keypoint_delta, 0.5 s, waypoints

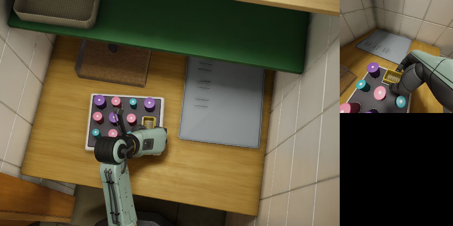R -67 1342 307, -15 89 43, 98 19 -6, 20, tips 20 29 148, 20 82 150, 8 54 76, -14 51 67. Base. Camera 2273, 0 97 26, 100 0 0

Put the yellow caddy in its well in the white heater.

R500500500494499501505501500t500495500i499505500m500500500r500500500 B500500500
